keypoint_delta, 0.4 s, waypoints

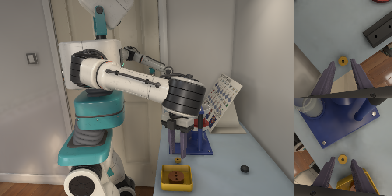R 104 448 721, 0 100 0, 70 0 -71, 44. L 138 448 1324, 0 100 0, -58 0 -81, 44. Base. Camera 495, -2 27 96, 100 6 0

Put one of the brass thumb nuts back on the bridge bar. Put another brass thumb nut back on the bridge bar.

R500532500500499501500499500 L501531500
